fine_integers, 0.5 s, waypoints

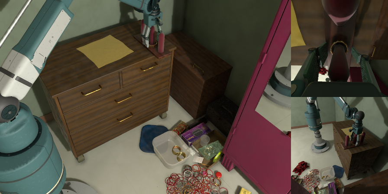R 1026 -390 822, 0 0 -100, 71 -71 0, 95. Camera -482 -645 1807, 69 14 -71, 20 -98 1
102587,-38972,82195,-28986,-12050,-26,9482

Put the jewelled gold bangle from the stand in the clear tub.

102588,-39034,81984,-28982,-12047,-12,5977
